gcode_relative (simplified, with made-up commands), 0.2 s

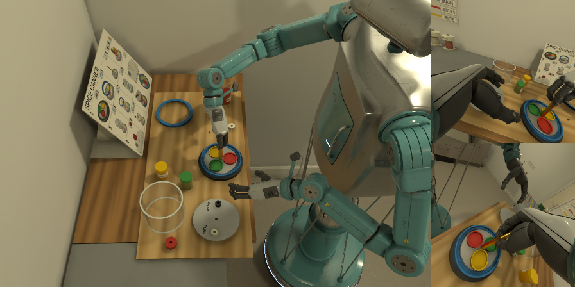R 446 -79 125, 2 4 -100, -16 99 4, 4, tips 12 38 124, 24 56 126, 6 57 125. L 376 93 152, 41 -71 -57, -86 -50 0, 80, tips 15 0 125, 21 -94 126, 4 -94 125. Base. Camera 478 749 1180, -1 -62 -79, -100 3 -1

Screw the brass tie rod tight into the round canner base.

T1 G91 G1 X-2.0 Y0.8 Z0.8 A0.1 B0.1 C-21.9 S0.0
